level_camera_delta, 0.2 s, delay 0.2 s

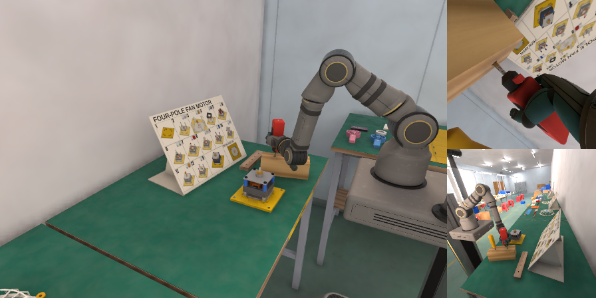R 224 427 1121, 39 0 92, -92 -2 39, 15, tips 12 20 101, 20 52 103, 3 43 104. Base. Camera 577, 0 40 92, 100 -1 0

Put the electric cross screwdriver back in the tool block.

R500501500500500500550t501475503i499530501m501531500 B500500500
